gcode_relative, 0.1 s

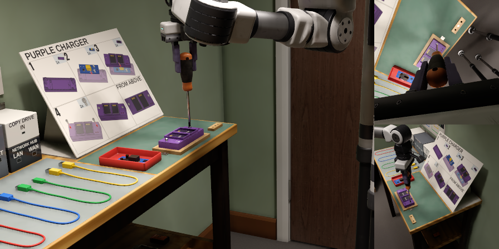R 595 -72 193, -1 -1 -100, -88 -48 1, 32. Camera 292 1515 518, 18 -94 -29, -98 -18 -5

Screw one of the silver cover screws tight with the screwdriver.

G91 G1 X-0.8 Y0.1 Z0.0 A-0.1 B-0.2 C-11.5 S21.8
